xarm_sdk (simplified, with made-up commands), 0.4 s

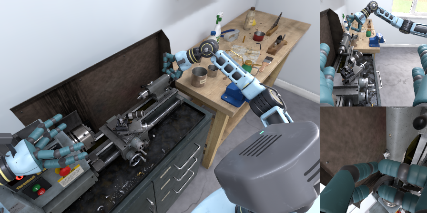R 691 -114 317, 50 65 -58, -66 -14 -73, 0, tips 1 1 132, 19 13 106, -19 13 106, -19 -13 105. L 400 307 440, 28 -95 -10, -96 -29 6, 112, tips 19 66 131, 19 -66 131, -19 -66 131, -19 66 131. Camera 35 206 857, 62 -27 -73, -43 -90 -3
right.set_servo_cartesian([690.7, -114.5, 317.4, -128.1, 21.2, -53.3])
right.set_gripper_position(0)
right.move_thumb(1.3, 0.6, 132.0)
right.move_index(18.6, 12.6, 105.5)
right.move_middle(-18.6, 13.1, 105.6)
right.move_ring(-18.6, -13.2, 105.4)
left.set_servo_cartesian([399.7, 306.7, 440.5, 148.5, -83.2, -41.9])
left.set_gripper_position(850)
left.move_thumb(18.6, 66.1, 131.0)
left.move_index(18.6, -66.2, 131.0)
left.move_middle(-18.6, -66.2, 131.0)
left.move_ring(-18.6, 66.1, 131.0)

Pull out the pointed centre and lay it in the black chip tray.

right.set_servo_cartesian([662.1, -32.4, 309.2, -149.2, 16.1, -60.0])
right.move_thumb(1.2, 1.0, 132.1)
right.move_index(18.6, 12.8, 105.7)
right.move_middle(-18.6, 12.9, 105.5)
right.move_ring(-18.6, -13.4, 105.4)
left.set_servo_cartesian([399.9, 307.4, 440.2, 148.5, -83.3, -42.0])
